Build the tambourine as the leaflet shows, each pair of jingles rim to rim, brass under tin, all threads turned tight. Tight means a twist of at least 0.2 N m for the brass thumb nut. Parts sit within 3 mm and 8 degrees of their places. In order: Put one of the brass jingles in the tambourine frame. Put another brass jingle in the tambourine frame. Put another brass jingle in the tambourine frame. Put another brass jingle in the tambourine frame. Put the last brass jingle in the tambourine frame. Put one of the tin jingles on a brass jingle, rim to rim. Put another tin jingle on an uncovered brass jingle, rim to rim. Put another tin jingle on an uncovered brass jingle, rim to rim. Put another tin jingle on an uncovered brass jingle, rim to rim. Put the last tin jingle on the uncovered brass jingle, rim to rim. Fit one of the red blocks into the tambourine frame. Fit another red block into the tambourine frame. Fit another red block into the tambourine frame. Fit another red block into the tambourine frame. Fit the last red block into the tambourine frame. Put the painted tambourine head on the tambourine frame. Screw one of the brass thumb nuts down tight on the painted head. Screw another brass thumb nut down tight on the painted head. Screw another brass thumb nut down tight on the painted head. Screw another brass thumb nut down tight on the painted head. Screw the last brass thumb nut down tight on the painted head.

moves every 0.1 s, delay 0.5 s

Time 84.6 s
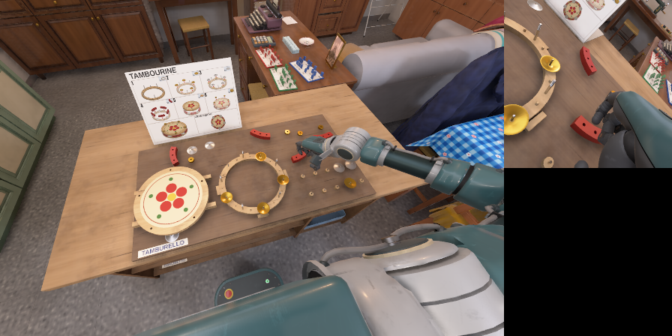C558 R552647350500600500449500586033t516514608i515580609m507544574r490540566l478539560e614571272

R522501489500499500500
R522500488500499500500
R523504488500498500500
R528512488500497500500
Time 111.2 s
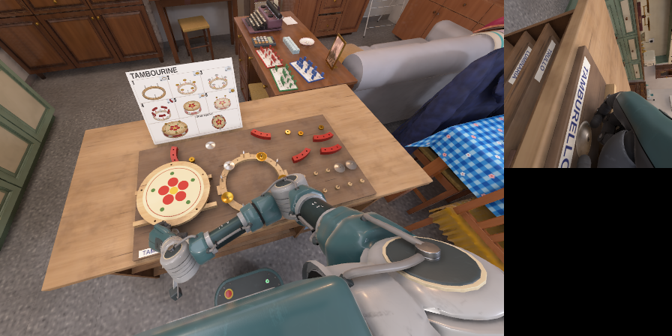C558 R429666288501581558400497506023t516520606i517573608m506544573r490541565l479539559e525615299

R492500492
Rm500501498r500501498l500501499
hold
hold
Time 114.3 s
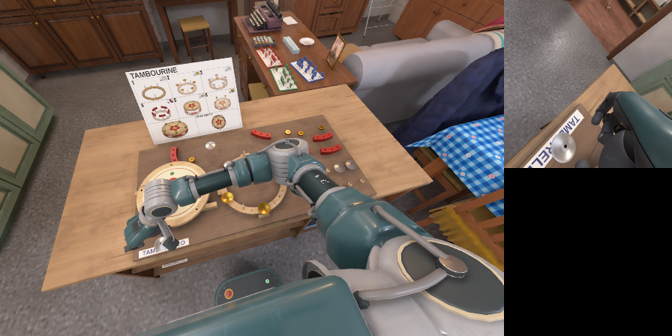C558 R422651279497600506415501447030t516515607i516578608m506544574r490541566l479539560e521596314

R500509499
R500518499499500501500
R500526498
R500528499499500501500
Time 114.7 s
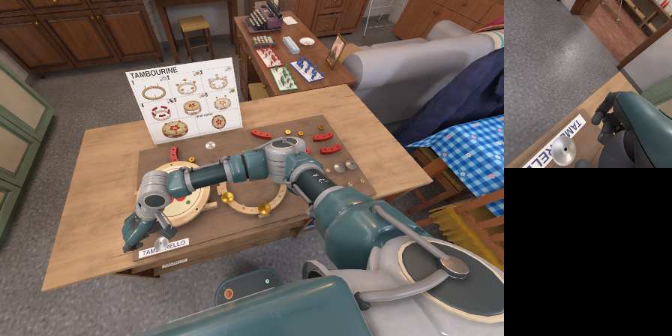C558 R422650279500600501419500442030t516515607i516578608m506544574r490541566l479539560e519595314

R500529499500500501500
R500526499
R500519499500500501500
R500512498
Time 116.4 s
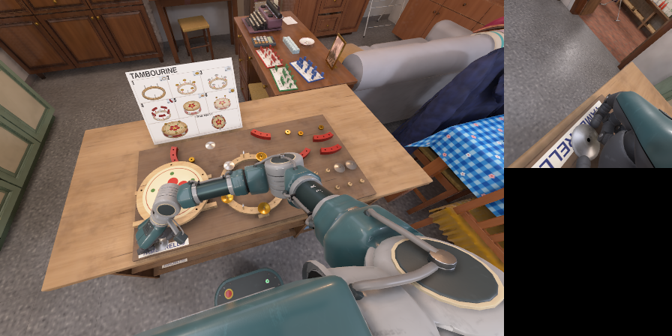C558 R421668279498600499419498442024t516519606i516573608m506544574r490541566l479539560e519604308

R500481499500501500500m500500497r500500497l501501498
R501470500500503500500m500500497l500500498
R509460506500505500500m500500497r500500497l500500498e512481516
R519457513500508499500m500500497l500500498
R534468525501509499500m500500497r499501497l500501498
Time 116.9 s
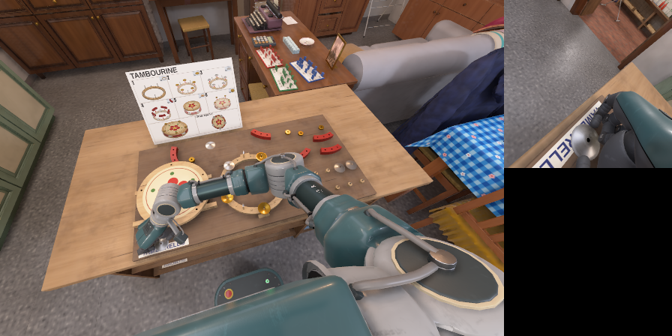C558 R422667279498600499419498442024t516519607i517573608m506544571r490541563l479539557e520604308

R545485532500509499500
R552496537500509499500m500500497l500501498
R552499538500509499500m500501498r500501498
R552500538501510499500
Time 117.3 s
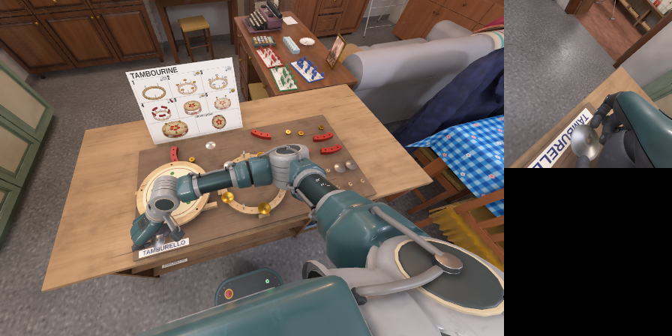C558 R424655281498600499416498446024t516519607i517573608m506544567r491541560l479540554e522600312

R551500537500510499500
R551500537500509499500e553484492
R550502537500509499500e548484490
R544511533501509499500e540489488
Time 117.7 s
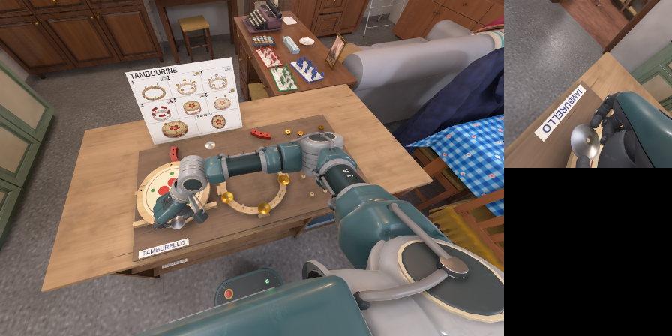C558 R441648294499600500410499457024t516519607i517573608m506544564r490541557l478541552e541594317

R535521526500509499500
R520525514500507499500
R508522505500505499500
R500513499
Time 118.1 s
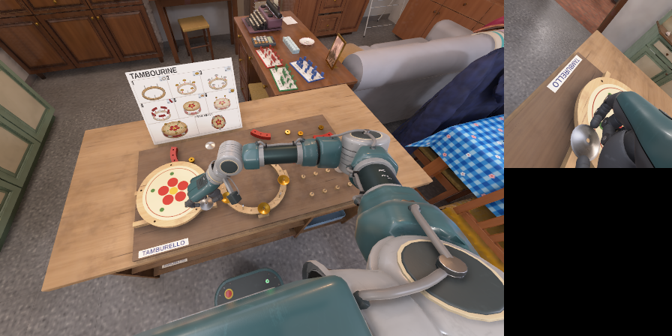C558 R462648309499600500405499469025t516519607i517573608m506545563r490542556l478541551e563589315

R499505499
hold
hold
hold
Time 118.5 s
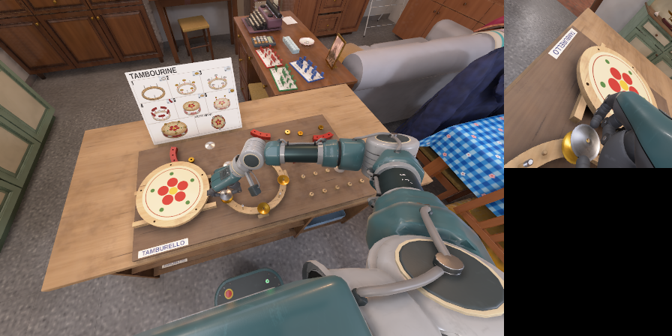C558 R474656319500600500402500480024t516519607i517573608m506545563r490542556l478541551e575587310

hold
hold
R499499499
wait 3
R498500499
R497501499
hold
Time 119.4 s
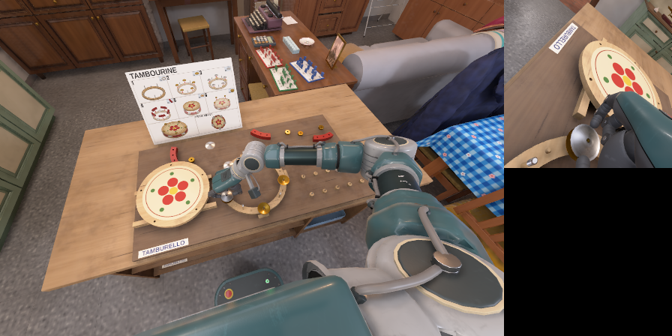C558 R474658319501600500402501481024t516519607i517573608m506545563r490542556l478541551e575589310

R499502499
R500503499
R500505499
R499504499
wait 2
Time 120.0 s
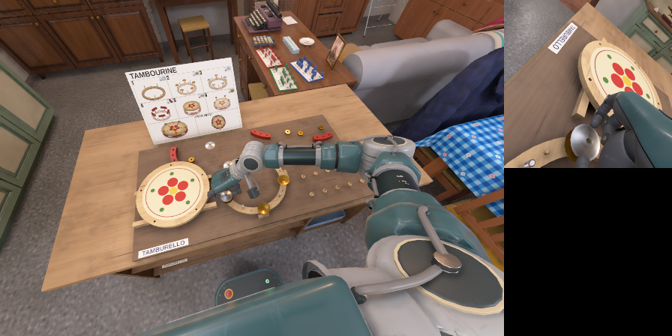C558 R474658319500600500402501481024t516519607i517573608m506545563r490542556l478541551e574589310

hold
R500503498
R500507498
hold
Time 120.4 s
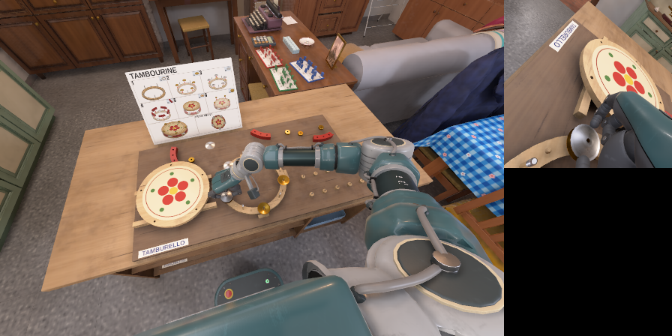C558 R474660319500600500402500481024t516519607i517573608m506545563r490542556l478541551e574590310

hold
R499500499
Rt500507497m500500499r500501500l500501499
hold
Rt500503499i500497499
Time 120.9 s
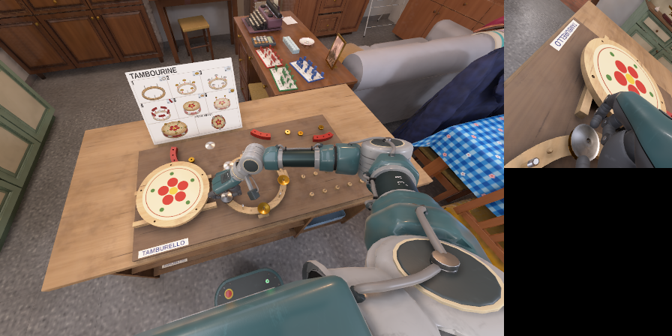C558 R474661319500600500402501481024t516519607i517573608m506545563r490542556l478541551e574590309

Rt500499500i500499500m500500501r500499500l500499501
Ri500501500
Rt499498500i500502499
Rt499497500i499504499
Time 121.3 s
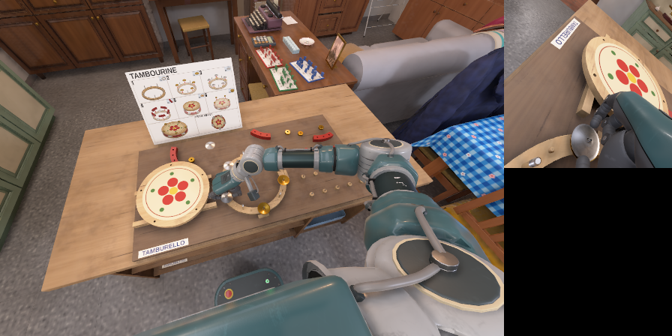C558 R474662319501600500402501481024t516519607i516573608m506545563r490542556l478542551e573591309

Ri500504500m500499505r500498503l501499504
R500495499t500498500m500498507r500499506l501499503
R500488499m500499507l501499506
R498476503500502500500m500500505r500500503
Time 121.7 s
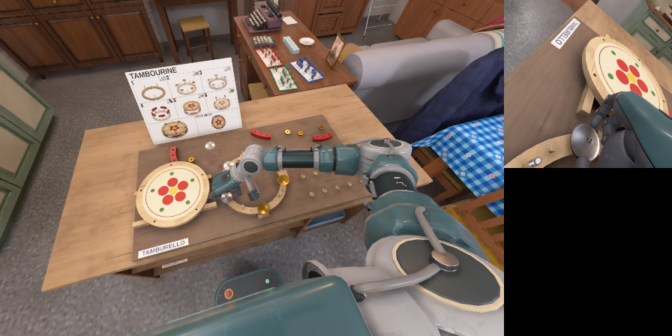C558 R474662319500600500402501481025t516519607i516573608m506545563r490542556l478541551e573591309

R496465509500506500500m500501504r500500502l500499504
R490465524501512500500r500500502l500500502
R483478543500520500500r500500502e487492511
R477493558500526500500r500500502e476498513
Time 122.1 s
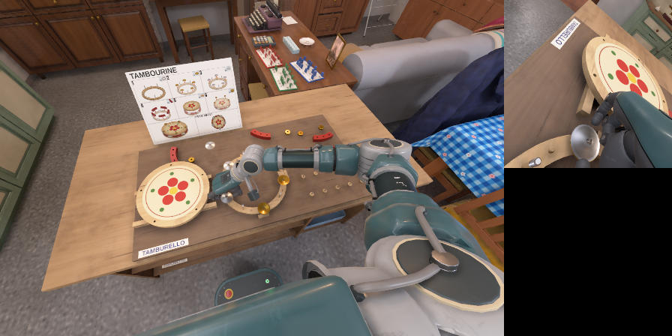C558 R474661319500600500402500481030t515516607i516577608m506543569r490540561l478540555e574590310

R475499564500529500500r500500502
R475500564501530500500
R476499564501530500500
R476499564501529500500
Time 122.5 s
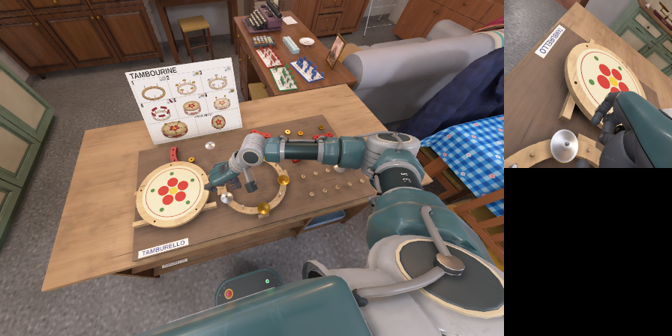C558 R472650323500600501401500489030t516516607i516578608m506544574r490540563l478539559e574586311

R475500565501529500500
R476506561501529499500e448501508
R478515555501529499500e445502504
R485522540502525499500
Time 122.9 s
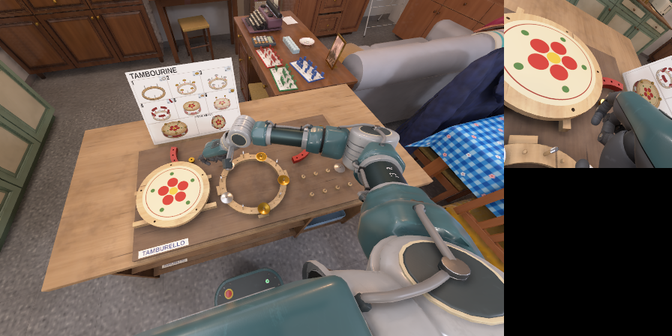C558 R462648351500600500405500532030t516516607i516578608m506544574r490540566l478539560e560587317

R492525520502518500500
R498520505502511500500
R500511499
hold
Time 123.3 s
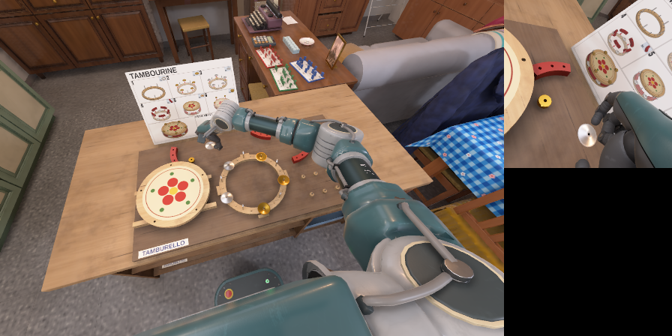C558 R454649373500600499422501562030t516516607i516578608m506544574r490540566l478539560e545588319

hold
hold
hold
hold
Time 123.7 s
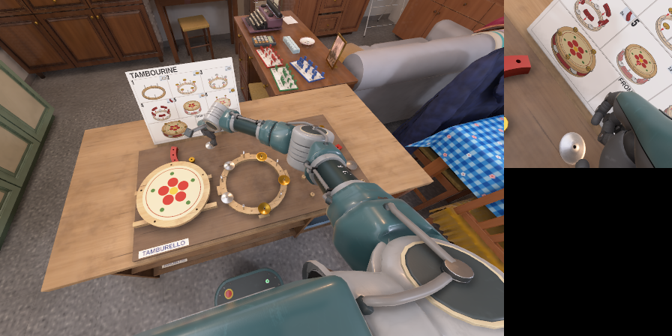C558 R450657384501600500441501581030t516516607i516578608m506544574r490540566l478539560e532590318

R500507499501500501500
R501514500502500501500
R501520499
R500518499501500501500
R499516498
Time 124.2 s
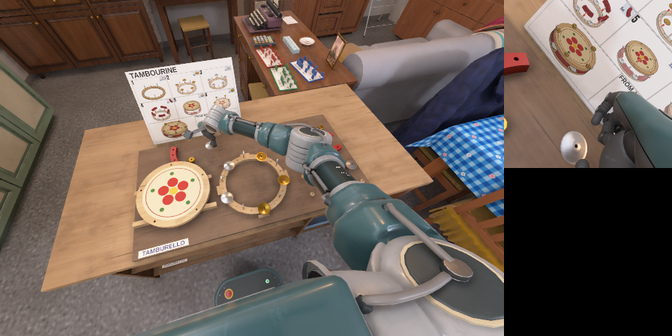C558 R450658384501600501442500581030t516516607i516578608m506544574r490540566l478539560e532591318

R499511499
R500505499501500500500
Rt501500500
Rt501500500
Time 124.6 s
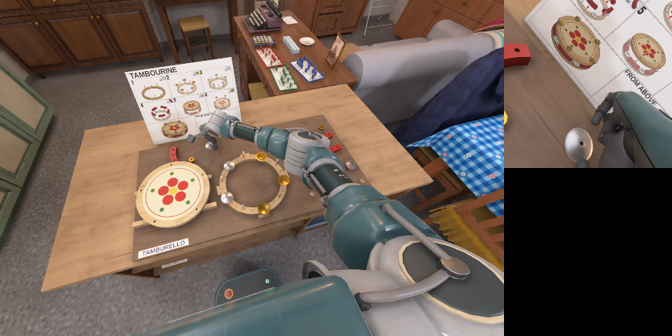C558 R450665384499600502442498581030t516516607i516578608m506544574r490540566l478539560e530594316

Rt501500500
R500503499
Rt501505500i500495500
hold
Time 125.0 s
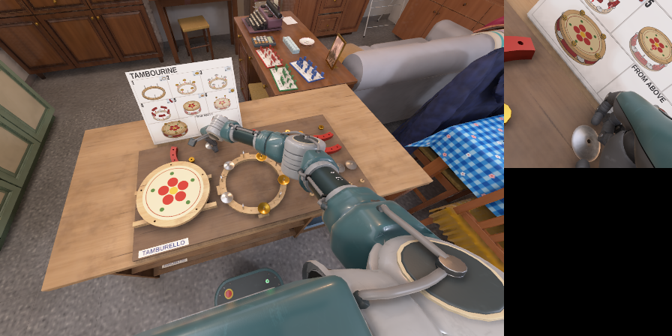C558 R450667385499600503441497581030t515516607i516578608m506544574r490540566l478539560e529595316

Ri501495500
Rt501504500i501495500
Rt500500499i500499500
Rt500503499i500496498m500500499r500500499l501500499
Rt500506499i500494498m500500497r500500497l501500497
Ri501494498
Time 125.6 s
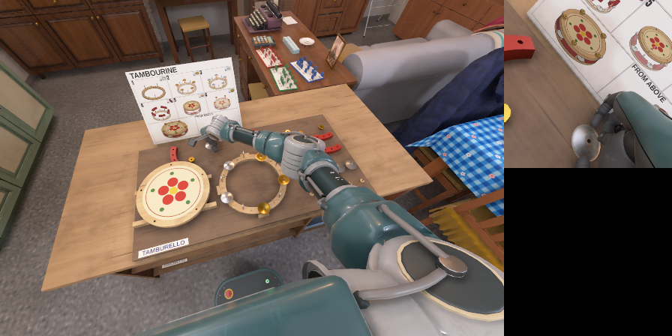C558 R450667385499600503441497581025t516519607i516573608m506544574r490540566l478539560e529595316

R500499498i501493498m500500497r500500497l501500497
R500495498m500500497r500500497
R500484499m500500497r500500497l500500498
R500470499
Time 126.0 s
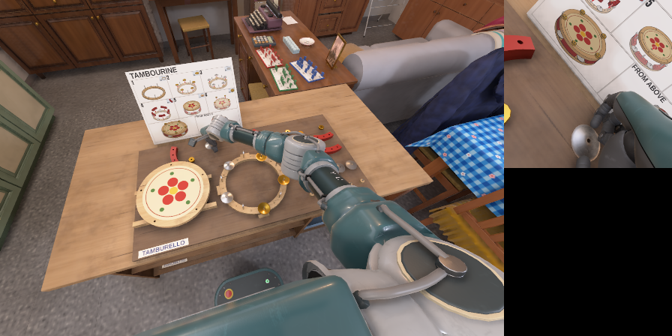C558 R450667385499600503441497581025t516519606i516573608m506544573r490540565l479539559e529595316

R508459496500500500500m500500497r500500497l500500498e522483510
R523455490e539481510
R541463485499500499500m500500497r500501498l500501498
R555480480
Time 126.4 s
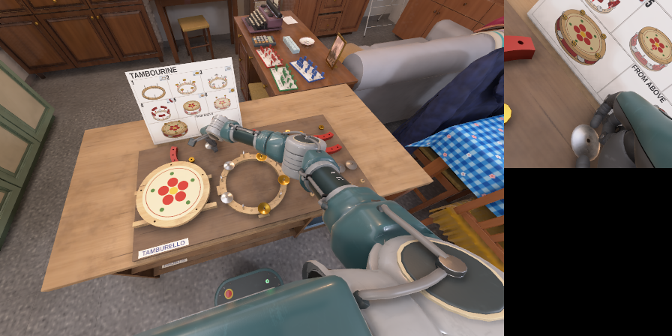C558 R450666384499600502442497581024t516519607i516573608m506544569r490540561l479539555e529595316

R563494477m500501497r499501499l500501499
R566500476
R566500476498500499500r499501499l500501499
R566501475e559487476
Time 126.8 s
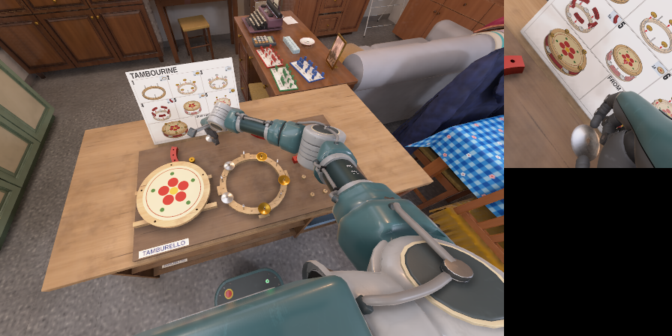C558 R456651382499600503442497581024t516519607i516573608m506544566r491540558l479539553e539590319

R562506477e553486475
R555515480r500501499
R540523485
R520525492
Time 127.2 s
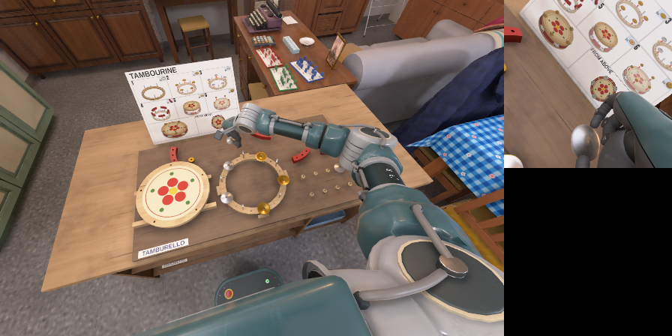C558 R480648374499600503442497581025t516519607i516573608m506545563r490541557l478541552e564588315

R506520497499500499500
hold
hold
hold
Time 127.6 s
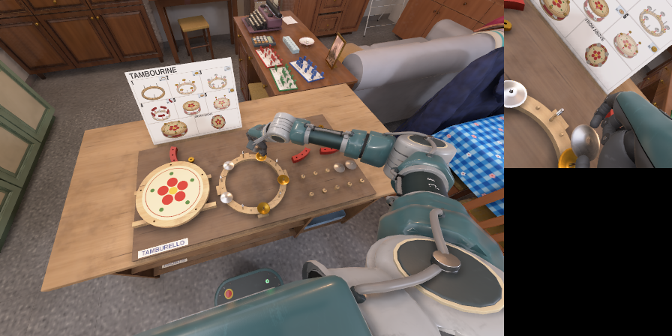C558 R504651367500600501442499581025t516519607i516573608m506545563r490542556l478541551e585583305

hold
R499500500
R499501500
R499501500
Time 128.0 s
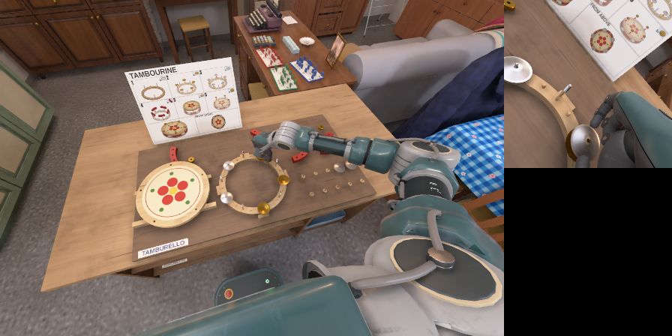C558 R507658365501600500442500581025t516519607i516573608m506545563r490542556l478541551e588585302

R499501499
R499503499
R499505499
R500504499
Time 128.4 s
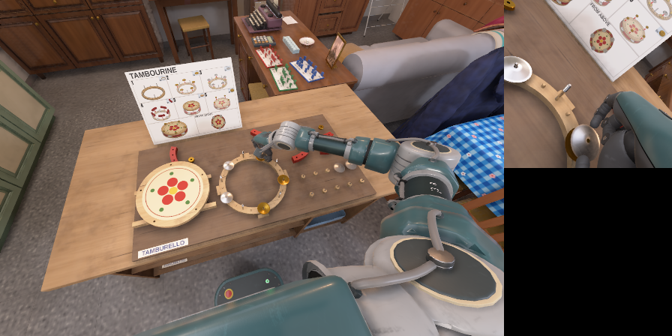C558 R507658366501600500442500581025t516519607i516573608m506545563r490542556l478541551e588585302

hold
R500500498
hold
hold
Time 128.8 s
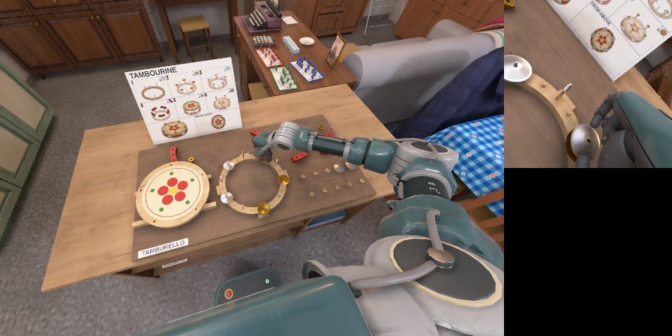C558 R507659366501600500442500581025t516519607i516573608m506545563r490542556l478541551e587585303

R499503499
R499507499
hold
hold
R499499499
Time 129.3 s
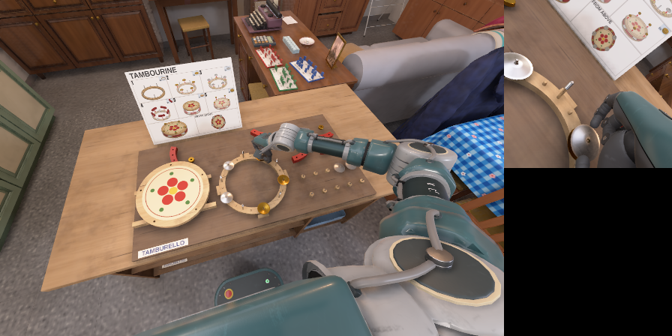C558 R507660366501600500442500581025t516519607i516573608m506545563r490542556l478541551e587586302

hold
hold
Rt500503499i501497499
Rt500501500i500499500
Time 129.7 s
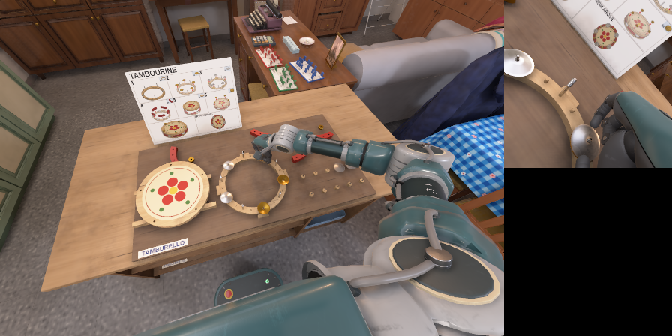C558 R507662366501600500442500581025t516519607i516573608m506545563r490542556l478541551e587587302

Rt499499500i500501500
Rt498498501i499502500
Rt500497501i500503500
R500498499t500496501i499505500m500499505r500498503l500499503
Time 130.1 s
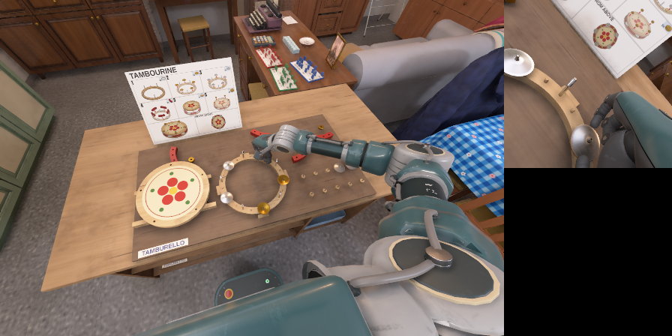C558 R507662366501600500442500581025t516519607i516573608m506545563r490542556l478541551e587587302

R500492498t500498500m500498507r500498506
R500483498m500498508r500500505l501497504
R505469498m500500506r500500503l501499504
R514461497500501500500r500500502l501499504
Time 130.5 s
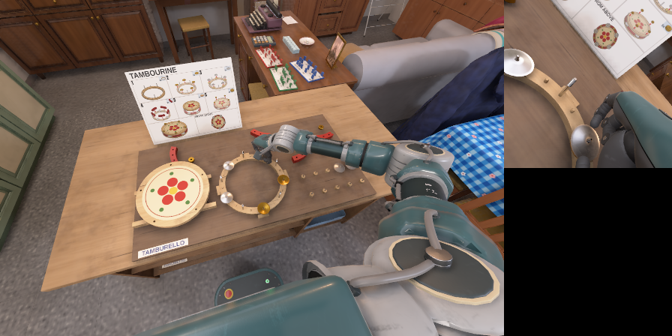C558 R507662366501600500442500581027t515518608i516574608m506545563r490542556l478541551e587587302

R535469494500502500500m500501502r500500502l500501503
R554485490500503500500r500500502l500500502e536472474
R566496488500504500500m500500501r500500502
R567498488500504500500r500500502
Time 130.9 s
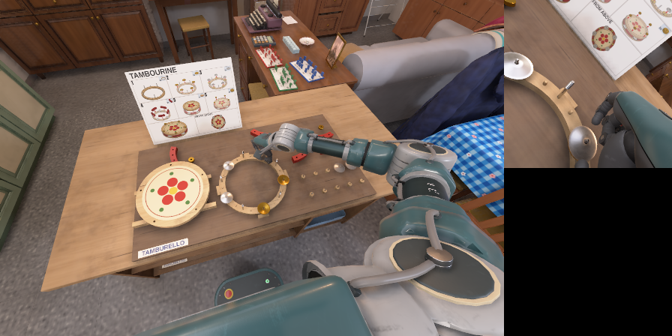C558 R507659366501600500442500581031t515515608i516578608m506543570r490541561l478540555e588586302

R567500488500504500500
R567499489500504500500
R567499489500504500500
R567498490500503500500
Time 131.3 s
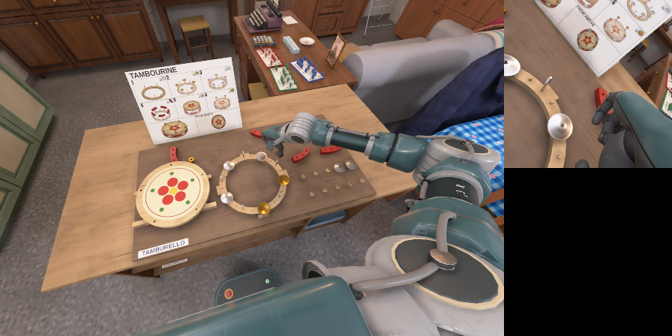C558 R520648364501600501444500583031t515515608i516579608m506544573r490541564l478539559e598577296

R568498489500504500500
R567501488500504500500
R561511487500504500500
R550521490500504500500
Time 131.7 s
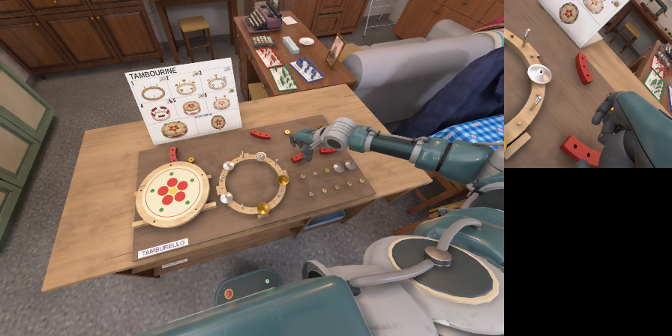C558 R550648360501600501449500586031t515515608i516579608m506544574r490541566l478539559e612563280

R530526493
R511524497500502499500
R499514499
hold
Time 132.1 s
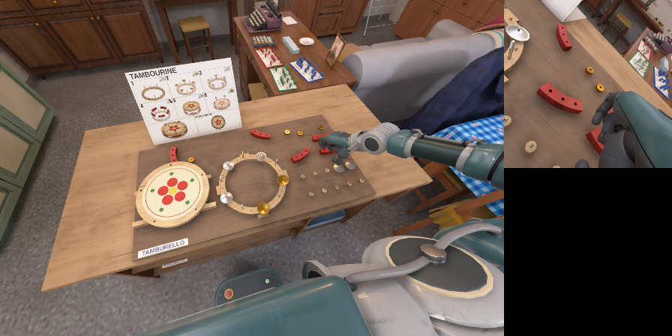C558 R574648356500600501453500588031t515515608i516579608m506544574r490541566l478539559e616556272

hold
hold
hold
hold
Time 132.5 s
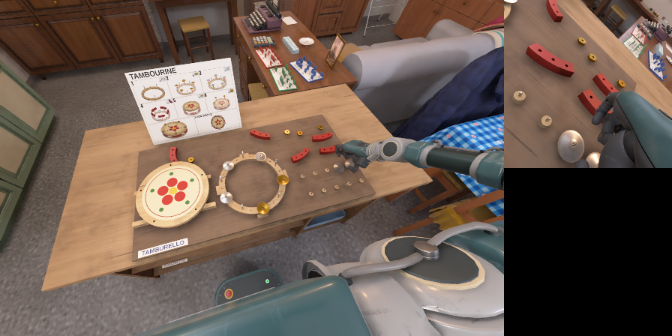C558 R588657354500600501456500590031t515515608i516579608m506544574r490541566l478539559e616556271

R496498499
hold
hold
hold
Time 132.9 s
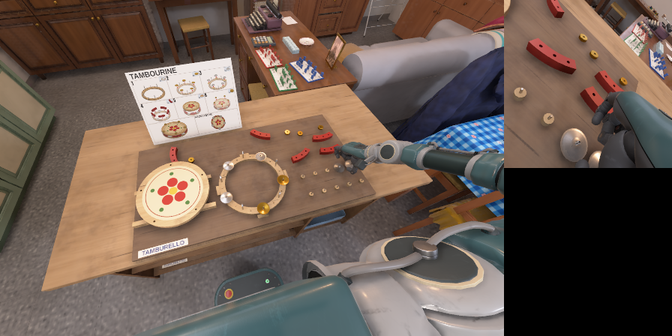C558 R588658354501600501457500590031t515515608i516579608m506544574r490541566l478539559e616557272

R497505498
R497511498501500501500
R497516498
R498515499
R498512499
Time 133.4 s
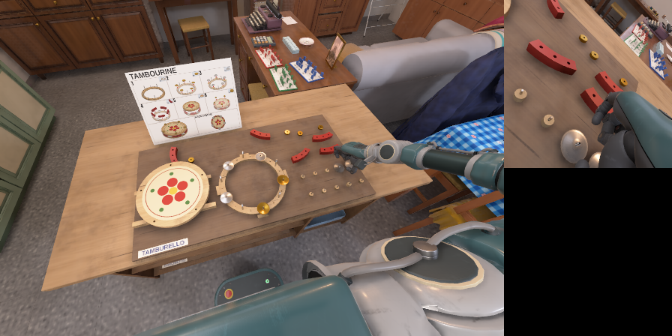C558 R588658354501600501456500590031t515515608i516579608m506544574r490541566l478539559e616557272

R497508499
hold
R497500498
hold
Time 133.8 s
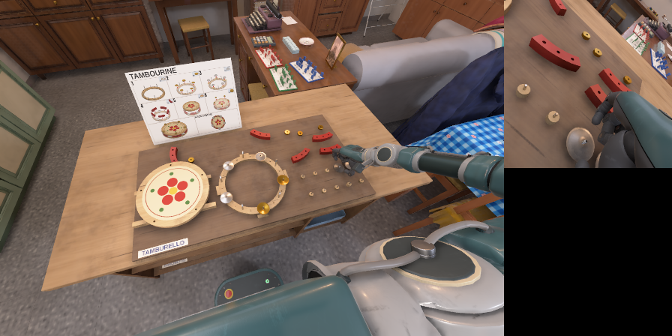C558 R588663354500600501456499590031t515515608i516579608m506544574r490541566l478539559e615559273

hold
Rt501504499i501495500
hold
hold
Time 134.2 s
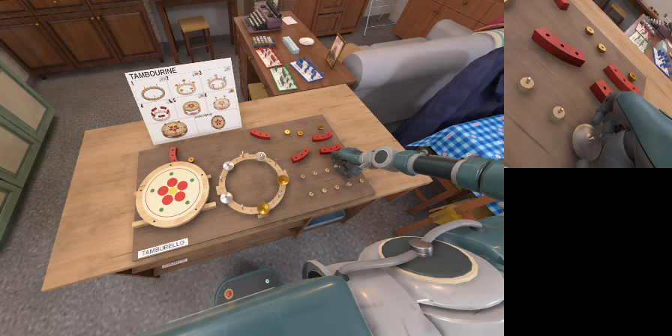C558 R588666354500600501456499590031t515515608i516579608m506544574r490541566l478539559e615561274

Rt501505499i501495499
Ri500499499
Rt500500499i500499499
Rt499501499i500496499m500500499r500500499l500500499
Rt499502500m500500497r500500497l501500497
R498495499t500504500i501495499
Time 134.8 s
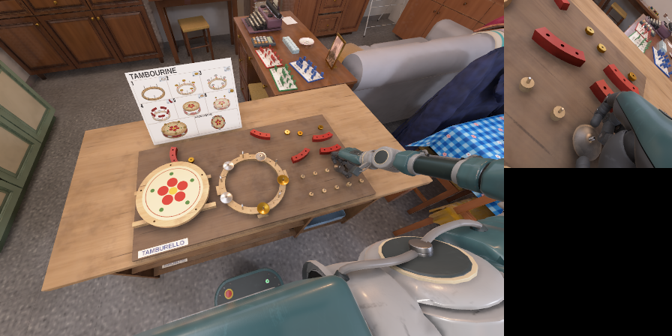C558 R588666353500600501456499590025t516519607i517574608m506544574r490541566l478539559e615561274

R498492499m500500497r500500497l501501497
R498488499t501506499i501494499m500500497r500500497
R498485499m500500497l500500498
R497474499t500504499i500495499m500500497r500500497l500500498
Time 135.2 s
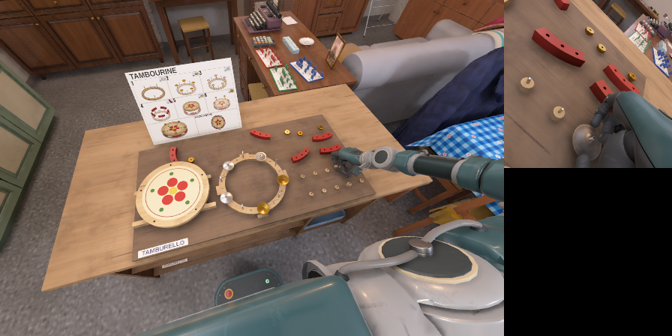C558 R588666354500600501456499590024t516520606i517573607m506544574r490541566l478539559e615561274

R493465499
R480464494
R465471489
R453481486r500501500
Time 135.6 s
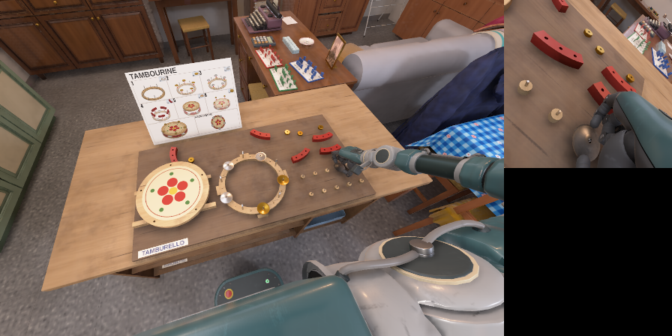C558 R588664354500600501456499590023t516520607i517572608m507544570r490541561l479540555e615560273

R448490486
R442497484499500500500
R436500483
R431500482
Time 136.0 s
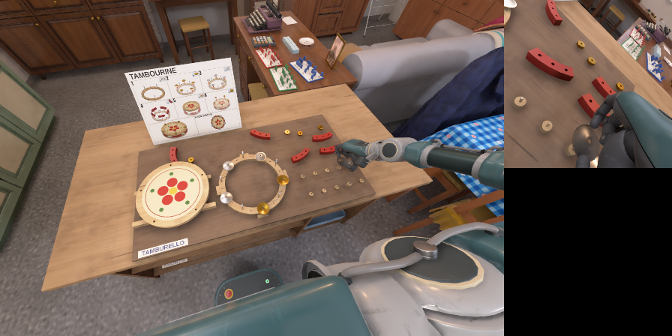C558 R583651353500600502456499590023t516520607i517572608m507544567r490541559l479540553e617553269

R431500481
R436504481e486525526
R445514482499500499500
R456521487
